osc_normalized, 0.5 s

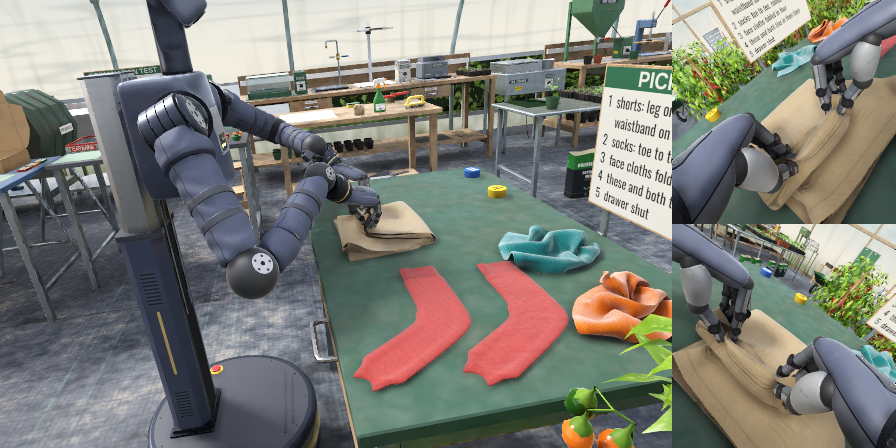R 461 -45 868, 12 27 -96, 91 35 21, 0, tips 17 44 123, 23 58 127, 2 49 124, -12 47 122, -27 49 109. L 463 73 868, 9 -27 -96, -89 42 -20, 0, tips 19 -40 124, 22 -55 127, 7 -50 126, -13 -47 122, -28 -49 110. Base. Camera 303 -1133 1317, 7 92 -38, 99 -11 -9

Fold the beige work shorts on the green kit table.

[-0.038, -0.013, 0.000, -0.055, 0.105, -0.050, -0.30, -0.036, -0.458, 0.127, 0.012, 0.339, 0.063, -0.005, 0.280, 0.034, -0.009, 0.206, 0.005, -0.010, 0.224, 0.001, -0.046, 0.011, 0.004, 0.055, 0.096, 0.049, -0.31, -0.037, 0.445, 0.119, 0.008, -0.353, 0.063, -0.009, -0.300, 0.034, 0.003, -0.217, 0.002, -0.010, -0.210, 0.004, 0.000, 0.000, 0.000]
